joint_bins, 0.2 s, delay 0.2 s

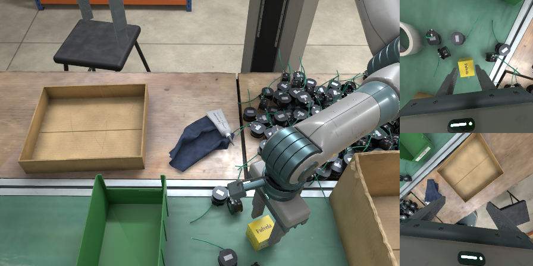R joints 98 11 -86 78 -83 97 -112, 653 9 291, 0 0 -100, 0 -100 0, 128. L joints 60 52 -53 68 69 -94 -10, 667 536 64, 0 0 -100, -33 -94 0, 56. Torso joints 698. Camera 993 661 763, -45 -45 -77, -71 70 1

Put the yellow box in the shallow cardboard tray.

128 128 128 128 128 128 128 255 128 128 128 128 128 128 128 111 128
